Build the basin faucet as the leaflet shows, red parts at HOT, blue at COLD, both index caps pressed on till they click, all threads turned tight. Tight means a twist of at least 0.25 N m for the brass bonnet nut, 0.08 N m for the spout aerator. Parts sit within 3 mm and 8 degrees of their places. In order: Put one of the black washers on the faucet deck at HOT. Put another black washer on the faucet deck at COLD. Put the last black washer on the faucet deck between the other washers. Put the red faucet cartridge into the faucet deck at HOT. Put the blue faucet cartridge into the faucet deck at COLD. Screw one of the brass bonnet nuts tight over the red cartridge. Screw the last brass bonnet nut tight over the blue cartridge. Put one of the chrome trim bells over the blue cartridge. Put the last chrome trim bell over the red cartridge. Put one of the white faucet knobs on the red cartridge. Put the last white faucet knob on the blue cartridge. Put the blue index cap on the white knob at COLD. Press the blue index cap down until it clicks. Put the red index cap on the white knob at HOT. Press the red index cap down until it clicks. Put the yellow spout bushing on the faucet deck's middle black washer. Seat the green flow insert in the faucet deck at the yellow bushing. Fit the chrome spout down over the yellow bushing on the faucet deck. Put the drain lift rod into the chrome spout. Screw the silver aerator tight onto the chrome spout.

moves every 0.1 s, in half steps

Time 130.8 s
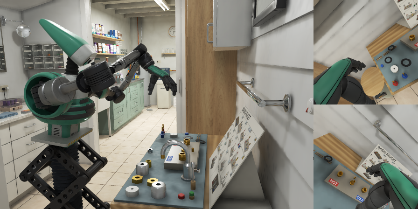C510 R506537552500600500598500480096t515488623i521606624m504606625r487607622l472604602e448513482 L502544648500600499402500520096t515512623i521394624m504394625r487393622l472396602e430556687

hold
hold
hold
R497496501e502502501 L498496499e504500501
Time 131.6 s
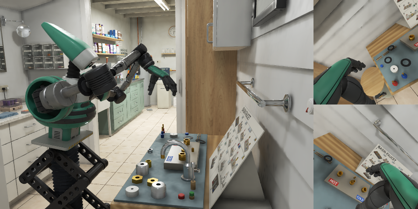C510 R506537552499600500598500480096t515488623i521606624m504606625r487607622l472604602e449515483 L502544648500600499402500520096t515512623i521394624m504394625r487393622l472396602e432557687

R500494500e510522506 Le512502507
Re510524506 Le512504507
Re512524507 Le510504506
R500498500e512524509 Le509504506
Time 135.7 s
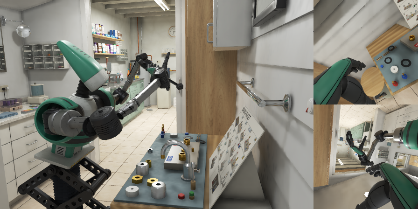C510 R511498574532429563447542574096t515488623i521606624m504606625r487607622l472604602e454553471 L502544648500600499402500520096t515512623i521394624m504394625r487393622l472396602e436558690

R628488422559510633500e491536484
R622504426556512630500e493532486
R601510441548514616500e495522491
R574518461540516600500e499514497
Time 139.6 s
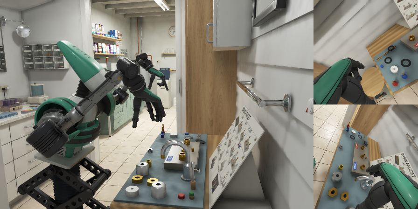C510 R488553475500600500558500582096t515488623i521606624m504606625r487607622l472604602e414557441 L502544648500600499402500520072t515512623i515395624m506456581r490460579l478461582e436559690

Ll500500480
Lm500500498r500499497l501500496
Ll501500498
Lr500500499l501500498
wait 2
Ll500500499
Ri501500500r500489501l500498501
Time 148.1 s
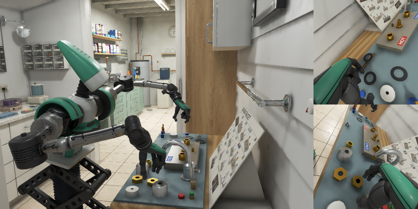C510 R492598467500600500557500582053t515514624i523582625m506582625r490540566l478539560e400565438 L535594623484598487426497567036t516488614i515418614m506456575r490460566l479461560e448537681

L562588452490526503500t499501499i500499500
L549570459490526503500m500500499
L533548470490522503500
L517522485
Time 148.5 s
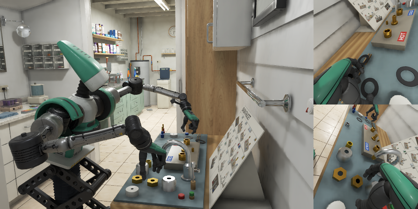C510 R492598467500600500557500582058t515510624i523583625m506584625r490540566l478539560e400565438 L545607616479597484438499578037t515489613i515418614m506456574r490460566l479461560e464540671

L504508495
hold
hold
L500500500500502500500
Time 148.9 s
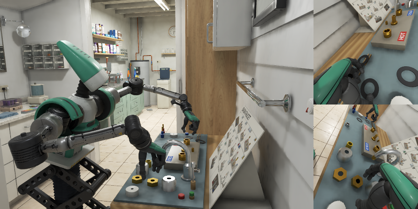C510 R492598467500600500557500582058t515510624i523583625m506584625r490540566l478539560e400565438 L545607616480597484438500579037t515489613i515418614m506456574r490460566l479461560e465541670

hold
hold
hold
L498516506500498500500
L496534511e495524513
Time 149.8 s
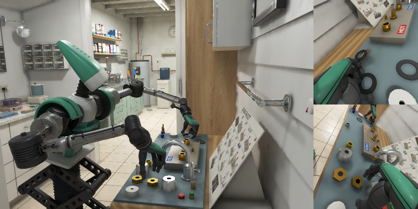C510 R492598467500600500557500582058t515510624i523583625m506584625r490540566l478539560e400565438 L544614617480597484438500579037t515489613i515418614m506456574r490460566l479461560e466545671

hold
hold
R504508517 L500510500t500497496i500503496
R509516532 L498512499t501495494i501505493
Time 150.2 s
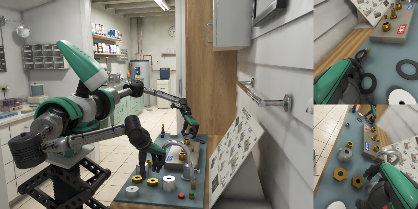C510 R492599468500600500557500582058t515510624i523583625m506584625r490540566l478539560e400565438 L544614618480597485438500579036t515489612i515418613m506456574r490460566l479461560e466545671

R509518538 Lt501495495
R509514532 L501500496t501496497i501504497
R503508519 L499474487499496497500t499498500i500502501r500500499l500500499
R501504509501500498500 L495446470499490497500t499496500i501505501m500500498r500500497l500500498
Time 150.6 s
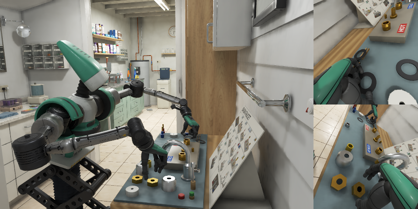C510 R494602474499600500557500582058t515510624i523583625m506584625r490540566l478539560e402566438 L544614616480597484438500578032t517485608i516420608m506456574r490460566l478461560e466544671

L488436439500486500500t499495500i501507500m500500497l501500497
L485442412500484500500t500493499i501508499m500500497r500500497
L483456396500482500500i501508498m500500497r500500497l501499497
R501500498 L483462392500482500500m500500497r500500497
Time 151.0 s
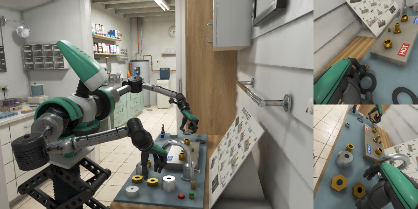C510 R493602474500600500557500582058t515510624i523583625m506584625r490540566l478539560e402566438 L542602601482597482429500571032t516485608i516421610m506456571r490460562l479460556e465536669

L481470391500482500500m500500497r500500497l500500498
L482474389500482500500m500500497r500500497l500500498e518450445
L482480389498482499500e520462444
L484488390498482499500m500500497r500499497l500499498e521468442
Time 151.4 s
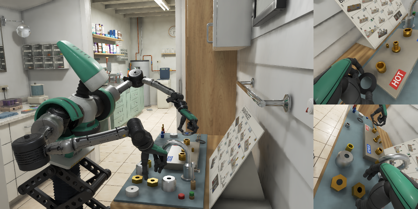C510 R493602474500600500557500582058t515510624i523583625m506584625r490540566l478539560e402567438 L538597579485597480421500561032t516485608i516421610m506456567r490460559l479460554e468526658

L485498408498482499500e520474445
L487508435499484502500m500500497l500499498e516482455
L492508467e509490471
L498504488498496499500m500499498r500499499e502496490
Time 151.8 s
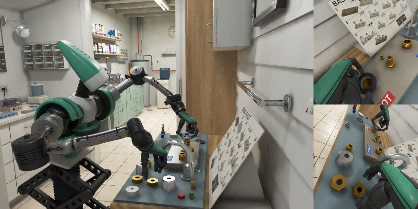C510 R494602474500600500557499582058t515510624i523583625m506584625r490540566l478539560e402566438 L536598564486597479415500553032t516485608i516421610m506456564r490459557l478459552e472522648

hold
hold
Lr499498499
hold
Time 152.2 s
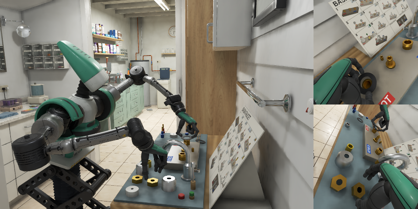C510 R494602474500600500557499582058t515510624i523583625m506584625r490540566l478539560e402567438 L536598564487597478415501553032t516485608i516421610m506455563r490457556l478458551e471522648

hold
L499504502494500504500e506522517
L499510504487500506500e508542533
L500516506489500506500e510544530
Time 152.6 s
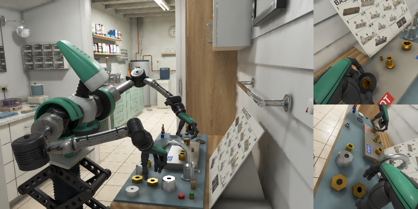C510 R494602474500600500557499582058t515510624i523583625m506584625r490540566l478539560e402566438 L536599564485595473415501553032t516485608i516421610m506455563r490457556l478458551e472526652

L500518504e507528516
L500520500e507518505
L499524497e507518503
L498524499
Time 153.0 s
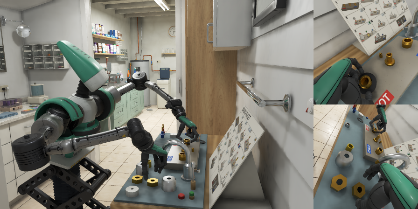C510 R494602474500600501557499582058t515510624i523583625m506584625r490540566l478539560e402567438 L536604564483595472415501553032t516485608i516421610m506455563r490457556l478458551e474531654

L499518502
L500512500
L500508500
hold
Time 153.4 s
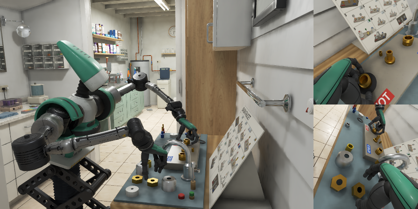C510 R494602474500600500557499582058t515510624i523583625m506584625r490540566l478539560e402566438 L536606564484595472415501553032t516485608i516421610m506455562r490457556l478458551e475532653

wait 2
L498498499t500496499i500504499
L499490502t501500500i500501500
L508472507501502503500t500501502i500499502
L518458520502504505500t499502503i500498503
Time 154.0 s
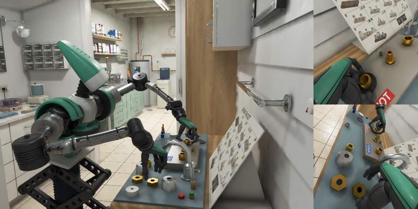C510 R494602474500600501557499582058t515510624i523583625m506584625r490540566l478539560e402566438 L536604565483595472415500553033t516486609i516421610m506455562r490457556l478458551e474532654

L537464543504508510500t499503504i500497504m500500501r500501501l500500501
L554482565506512513500t499503503m500501505r500502504
L566500578505512515500m500501506r500501503l501502505
L568512579506512513500m500500506r500501506l500501503
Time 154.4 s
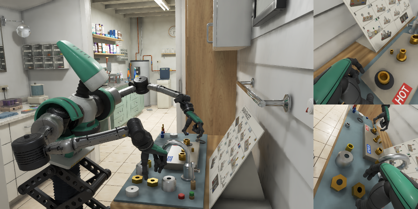C510 R494602474500600500557499582058t515510624i523583625m506584625r490540566l478539560e402566438 L546599577473594477419492559037t515489613i516418614m506456567r490458559l478459553e476539655

L565520575506512513500i499500500m500500506l501503504
L562524572506512513500m500500505r500500504l501502503
L551526557506510511500m500500504r500500502l501501503
L536526540505510509500m500500502r500500502
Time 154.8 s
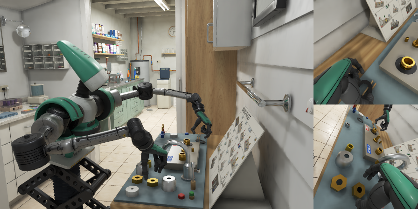C510 R494602474500600500557500582058t515510624i523583625m506584625r490540566l478539560e402566438 L558604591463591483426482564037t515489613i515418614m506456573r490459564l479462558e482547648

L518516520
Lr500500501l500500501
Lr500501501
hold
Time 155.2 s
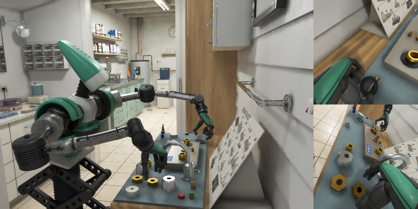C510 R494602474500600500557500582058t515510624i523583625m506584625r490540566l478539560e402566438 L560606594461591485428480566037t515489613i515418614m506456574r490459565l478462559e484549644

hold
L497514503501500498500
L493530506500500496500
L491536505
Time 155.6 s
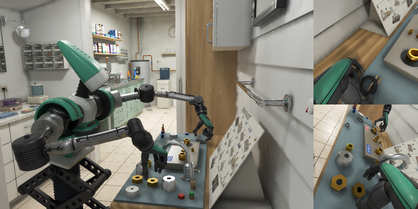C510 R494602474500600501557499582058t515510624i523583625m506584625r490540566l478539560e402566438 L559609594462591485428481566037t515489613i515418614m506456574r490460566l478462559e483550646

L494528504
L497516501
hold
Li500499501
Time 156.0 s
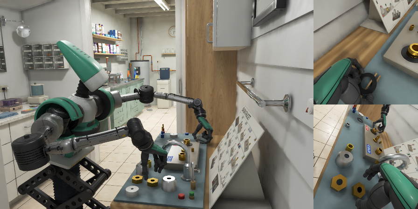C510 R493602474500600500557499582058t515510624i523583625m506584625r490540566l478539560e402566438 L559612594463592485427482566037t515489613i515418613m506456574r490460566l478462559e483551647

hold
Li500498501
L497504503
L498502506502500501500
L497498512502498501500
L498490521504496500500i499498501
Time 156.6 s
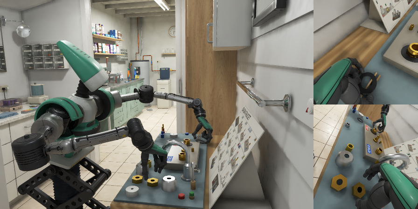C510 R493602474500600501557499582058t515510624i523583625m506584625r490540566l478539560e402566438 L559612595464592485427482566038t515489613i516417614m506456574r490460566l478462559e483551648

L498482532506496500500i499499501
L498474538506494500500i499500500
L497468546509492499500i500501500e486472520
L494464553509492499500i500502499e480466524
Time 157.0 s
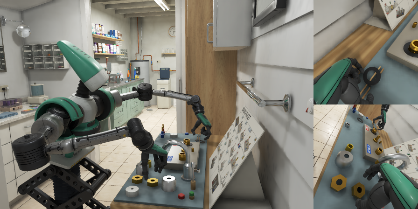C510 R494602474500600500557499582058t515510624i523583625m506584625r490540566l478539560e402566438 L558608603464593488424479562038t515489613i514416615m506456574r490460566l478462559e480547652

L491460561509490499500e476460527
L486462568508488501500e473466535
L483460575508486501500e468470537
L477460579508484501500e460466540
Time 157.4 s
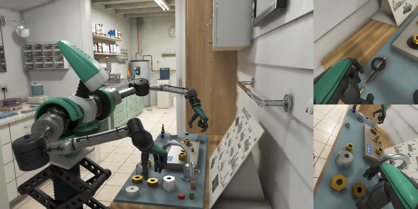C510 R494602474500600501557499582058t515510624i523583625m506584625r490540566l478539560e402566438 L556600616465593490419476554037t515489613i515417614m506456574r490460566l478462559e474540659

L470460581507482503500e455468542
L463464582507480505500e453472544
L457468582504480506500e447478546
L449476579501480507500e444488549
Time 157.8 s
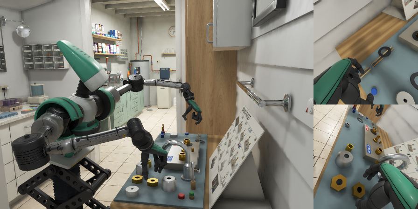C510 R494602474500600501557499582058t515510624i523583625m506584625r490540566l478539560e402566438 L549593632465593489413472541037t515489613i515418614m506456574r490460566l478462559e464534668

L445484573499480508500e440492547
L440490564496480509500e441498545
L434500551493482512500e439508545
L431508537490484513500e442520544
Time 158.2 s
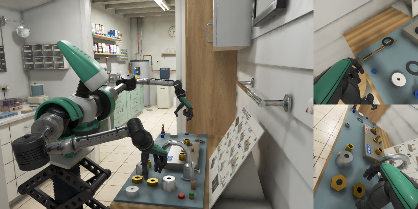C510 R494602474500600501557499582058t515510624i523583625m506584625r490540566l478539560e402566438 L536591645461590481410468530037t515489613i515418614m506456574r490460566l478462559e452535678

L432516520488486515500e445530541
L432522503485488516500e449538536
L445514493485492511500e456540530
L465494497487496501500e463538524
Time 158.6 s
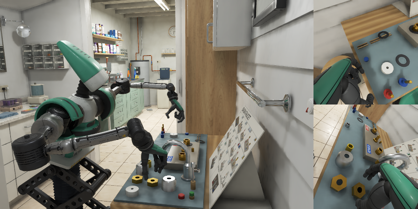C510 R493602474500600501557500582058t515510624i523583625m506584625r490540566l478539560e402567438 L523595646455584468411462526037t515489613i515418614m506456574r490460566l478462559e441542686

L481474499488500493500
L488470497490502492500
L491470490490504492500
L493470480490506492500e495538507
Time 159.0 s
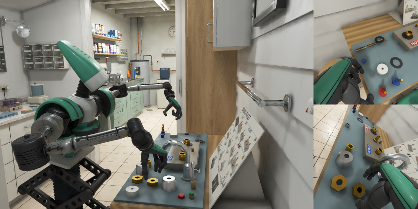C510 R494602474500600500557499582058t515510624i523583625m506584625r490540566l478539560e402566438 L521590644460583462409469529037t515489613i515418614m506456574r490460566l478462559e436549689

L494470472490508492500e500544504
L496470466491510490500e509544504
L498468461492512488500e516538498
L501464455494512489500e520532497
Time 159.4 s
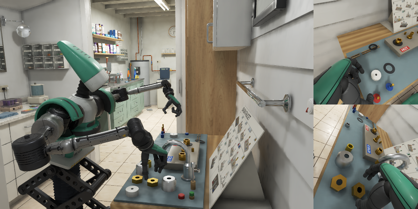C510 R494602474500600500557499582058t515510624i523583625m506584625r490540566l478539560e402566438 L520583637463584460410478537037t515489613i515418614m506456574r490460566l478462559e437557689

L500466452496514490500e525530493
L499460448496516488500e530520490
L499458448499516487500e530518488
L497456449501514487500e531512487
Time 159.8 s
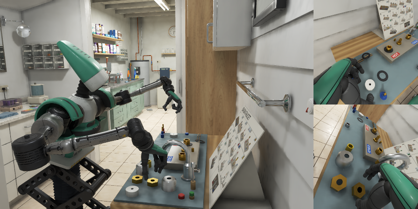C510 R494602474500600500557500582058t515510624i523583625m506584625r490540566l478539560e402567438 L520576627466586462413486547037t515489613i515418614m506456574r490460566l478462559e443562687

L495456448501514487500e531508487
L494456450503514488500e535500484
L493460452505514487500e532498485
L494456455505514487500e530492484
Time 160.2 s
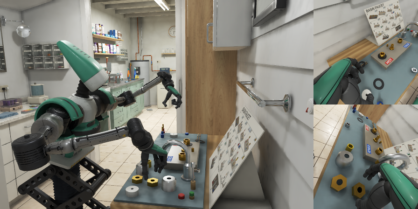C510 R494602474500600500557499582058t515510624i523583625m506584625r490540566l478539560e402566438 L519567617470590467417493555037t515489613i515418614m506456574r490460566l478462559e450563684

L490462460505514487500e527490485
L490462461505512487500e525488486
L490466466507510488500e522488487
L490468470506508490500e517486490
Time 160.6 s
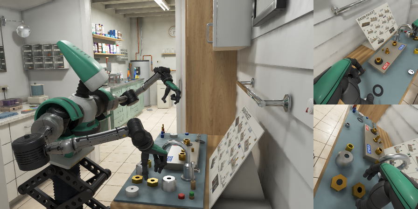C510 R494602474500600500557500582058t515510624i523583625m506584625r490540566l478539560e402566438 L517560609476594474422497562037t515489613i515418614m506456574r490460566l478462559e455561681

L491472473506508491500e514486491
L492474477506506491500e512486492
L492478482505504493500
L493482484504504495500
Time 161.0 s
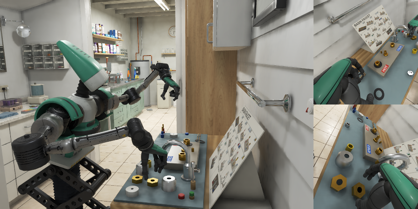C510 R494602474500600500557499582058t515510624i523583625m506584625r490540566l478539560e402566438 L516554605481596479424499565037t515489613i515418614m506456574r490460566l478462559e458558679

L494488489504504495500
L497492492
L497494497
hold
